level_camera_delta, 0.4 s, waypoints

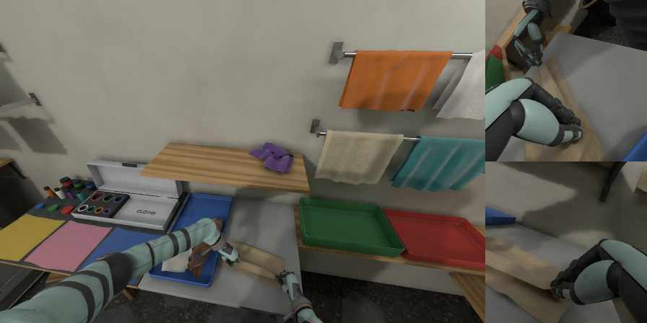R 135 745 273, -40 77 50, 26 -43 87, 0, tips 10 40 103, 18 40 105, 2 42 107. L -46 748 325, 0 100 0, -96 0 28, 0, tips 12 -32 105, 18 -43 106, 3 -42 106. Base. Head 9 36. Camera 770, 0 59 81, 100 0 0

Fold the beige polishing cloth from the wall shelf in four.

R499501490505505495500t506526486i496480489m502486492 L500502498500506500500t504467483i498522489m501512494 B500500500 E500500
